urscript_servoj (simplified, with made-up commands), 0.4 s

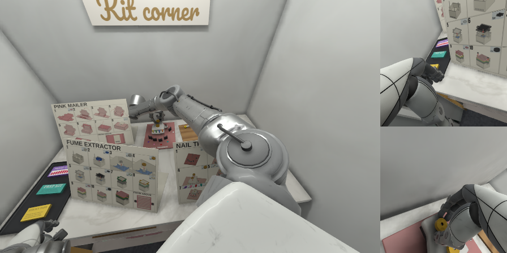R joints 73 43 -99 48 75 -82 128, 750 -513 67, 0 0 -100, -21 -98 0, 31, tips 15 27 134, 26 74 136, 7 74 135, -11 43 68. L joints 13 9 -34 138 -9 -114 34, 469 134 132, 0 0 -100, -100 0 0, 104, tips 9 10 133, 25 -112 135, 6 -113 135, -11 -113 131. Torso joints 796. Base. Head -53 41. Camera 107 -68 662, 45 -60 -66, -80 -61 0
right: servoj([1.2681, 0.7563, -1.7362, 0.8349, 1.3053, -1.4255, 2.2378])
right: rq_move(180)
right: set_thumb([0.015, 0.027, 0.134])
right: set_index([0.026, 0.074, 0.136])
right: set_middle([0.007, 0.074, 0.135])
right: set_ring([-0.011, 0.043, 0.068])
left: servoj([0.2218, 0.1574, -0.5901, 2.4135, -0.1583, -1.9818, 0.5928])
left: rq_move(0)
left: set_thumb([0.009, 0.010, 0.133])
left: set_index([0.025, -0.112, 0.135])
left: set_middle([0.006, -0.113, 0.135])
left: set_ring([-0.011, -0.113, 0.131])
set_torso([0.796])
set_base([0.000, 0.000, 0.0000])
set_head([-0.9191, 0.7204])

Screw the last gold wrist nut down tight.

right: servoj([1.2767, 1.0369, -1.8348, 1.3081, 0.9884, -1.0271, 1.9677])
right: rq_move(179)
right: set_ring([-0.011, 0.044, 0.071])
left: servoj([0.2289, 0.1552, -0.5869, 2.4170, -0.1557, -1.9925, 0.5913])
set_torso([0.793])
set_base([0.000, 0.000, 0.0001])
set_head([-0.9168, 0.7211])
